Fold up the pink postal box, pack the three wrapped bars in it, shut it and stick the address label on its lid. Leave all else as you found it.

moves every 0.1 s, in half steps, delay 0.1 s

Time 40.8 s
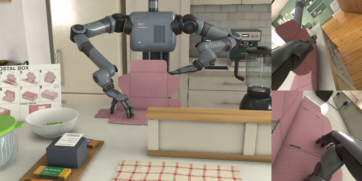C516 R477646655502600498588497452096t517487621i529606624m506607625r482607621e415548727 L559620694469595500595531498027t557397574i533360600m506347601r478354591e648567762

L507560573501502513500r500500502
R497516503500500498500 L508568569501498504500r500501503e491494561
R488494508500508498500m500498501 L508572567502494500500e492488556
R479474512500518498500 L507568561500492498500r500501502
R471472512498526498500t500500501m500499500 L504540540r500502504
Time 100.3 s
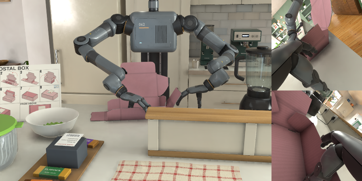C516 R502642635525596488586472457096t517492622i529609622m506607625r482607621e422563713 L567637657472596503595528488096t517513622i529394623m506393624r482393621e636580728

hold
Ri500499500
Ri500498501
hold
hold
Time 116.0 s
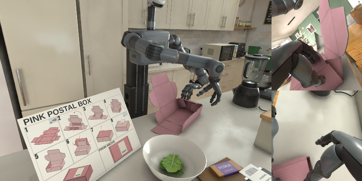C520 R613604496452587513588547508096t517487622i529602625m506610624r484582624e527531487 L589613520460584463563554556045t517484623i526423625m506422624r485422621e623576636

Rr501493498
Rr500495498
Rr500496498
Rr500498499
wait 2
R469506466494510495500 Lm500506500
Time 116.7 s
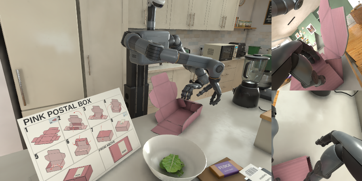C520 R612604496453587513588546508096t517487622i529602625m506610624r485574621e527531487 L589613520460584463563554556045t517484623i526423625m506422625r485422621e623576636

R436510433486518488500
R421512419485522487500 Lm500507499
R421512422485524487500e399486466
R426520426486526488500e409488476
R429532433489528488500
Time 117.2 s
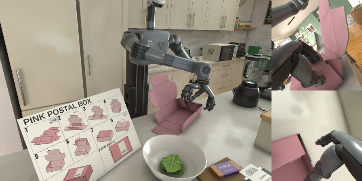C520 R594608477466593509592535483096t517487622i529602625m506610624r485574621e502529477 L589613520460584463563554556044t517484623i526423625m506424624r485422621e623576636

R435546444492532489500
R440556455496532491500
R453566475498524494500
R465568494499512498500 Lm500505500
R475548507500506500500
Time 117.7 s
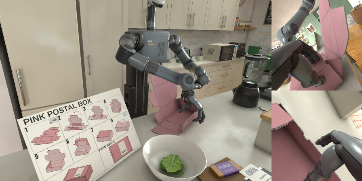C520 R579623468475596511588528461096t517487622i529603625m506610624r485574621e486536477 L589613520460584463563554556044t517484623i526423625m506423624r485422621e623576636

R478522511500506500500
R478506511500510500500
R476502511500512500500 Lm500505500
R473502508500514500500r500498500e478496501
R473502508500516500500r500495499e478494501
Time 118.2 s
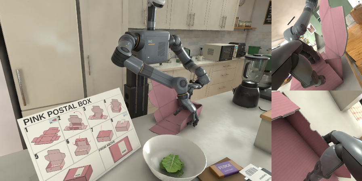C520 R573626471476596513584527452096t517487622i529603625m506610624r485576621e480537478 L589613520460584463563554556044t517484623i526423625m506423625r485422621e623576636

R474502509501518502500r501492499
R476502511503518500500r501491498
R476502511502516499500r501490498 Lm500503500
R479498509500516500500r501493499 Lm500502500
R498486494r500498500
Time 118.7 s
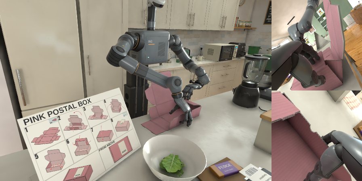C520 R566626473479596517575527439096t517487622i529603625m506610624r486568620e474537479 L589614520460584464563554556044t517484623i526423625m506425625r485422621e623576636

R519470483501500502500r500504501 Lm500501500
R532448486504492505500r499508501
R539430498506484508500r499506501 Lm500500501
R548430516507478510500
R557442529509476508500
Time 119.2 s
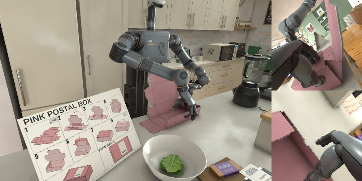C520 R575612473473594519579533448096t517487622i529603624m506610624r485574621e481530476 L589614520460584464563554556044t517484623i526423625m506424625r485422621e623576636

R567466539513476508500 Lm500499500
R575484546515476506500e578498501
R576494550515476506500e588502506
R574496551514476505500 Lm500499500
R576498553515476503500
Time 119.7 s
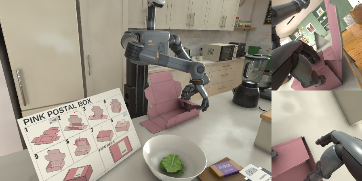C520 R594606486462589524586544472096t517487622i529603624m506610624r485574621e503531477 L589614520460584464563554556045t517484623i526422625m506423624r485422621e623576636

R570496550514478505500
R543498530507486502500
hold
R499500498502500499500
Li500501499
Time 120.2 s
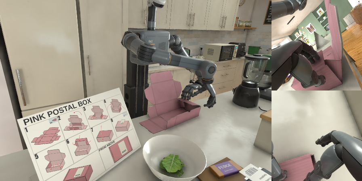C520 R604606493457587525587547485096t517487622i529603624m506610624r485574621e515533481 L589614520460584464563554556045t517484623i526422625m506422624r485422621e623576636

Li500501499
hold
Re502490499 Lm500499501
Re506468498 Li500500501
Re512444499
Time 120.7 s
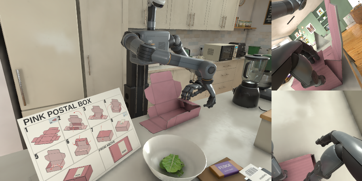C520 R604606493457587525587547485096t517487622i529604624m506610624r485574621e515530481 L589614520460584464563554556045t517484623i526423624m506422625r485422621e623576636

R500500500e520432503
Re523436507 Le500500500
Re524438512
Re528440517
Re527446519
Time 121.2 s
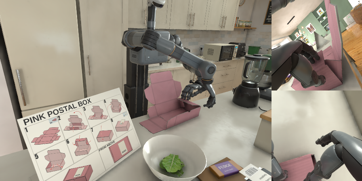C520 R604606493457587525587547485096t517487622i529604624m506610624r485574621e522512483 L589614520460584464563554556045t517484623i526422625m506422625r485422621e623576636

Lm500501500
Li500500499
hold
Li500501499
hold
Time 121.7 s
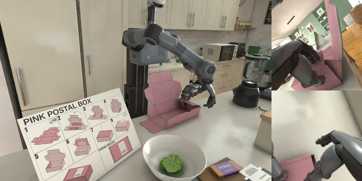C520 R604606493458587525587547485096t517487622i529604624m506610624r485574621e524509485 L589614520460584464563554556045t517484623i526423624m506422625r485422621e623576636

R497508502 Li500500501
R490528507
R485544514e507508502 Lm500501500
R482546519e504506502
R480536520
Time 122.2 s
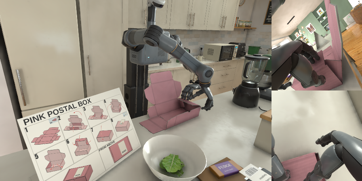C520 R601613495457587525587547485096t517487622i529604624m506610624r485574621e524511485 L589614520460584464563554556045t517484623i526423625m506422625r485422621e623576636

R480522523
R485508519
R490502513r500499500
Rr500498499 Li500500499
Rr500497499
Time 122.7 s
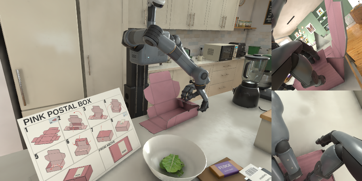C520 R598616499458587525587547485096t517487622i529604624m506610624r485575621e523510484 L589614520460584464563554556045t517484623i526423625m506422625r485422621e623576636

Rr500495499
Rt502515502i500503499 Lm500502499
Ri499495501r501494500
Rt501513501i499489503 Li500500501
Ri499487503 Lm500501500
Ri499488502r500497499
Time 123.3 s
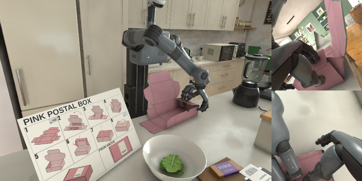C520 R597616499457587525587547485090t519496623i528596626m506610624r485572621e524510484 L589614520460585464563553556045t517484623i526422625m506423624r485422621e623576636

Rr500498499
Ri499494500r500499498
Ri499494500r500500498
Li500501499
Ri499494499r500501501 Lm500501501
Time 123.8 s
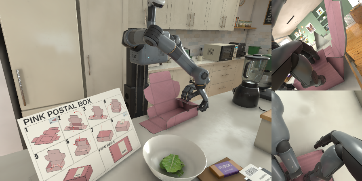C520 R597616500457587525587548485083t519497623i527584627m506610624r485573619e524510484 L589614520461585464563553556045t517484623i526422625m506423624r485422621e623576636

Rr500501502
Ri500496499r500499502
Ri500495499r500499502
R502504499i500495498 L505500504
Ri500496499r500499501 L522490516
Rr500499499 L540482530503502498500i500500501m500500499
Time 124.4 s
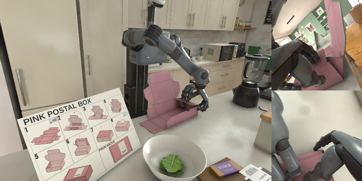C520 R598616500457587525587547485079t519497623i526576625m506610624r485573623e524510484 L591613522461585464563553557044t517484623i526423624m506423625r485422621e624575638

Ri500497500r500499498 L554486547508506491500m500499500
Ri500496499r500502498 L559496558512510486500
Ri500496499r500503498 L562506561515510483500m500499500
L562516561515508483500
Ri500501500r500499501 L558528559515502483500
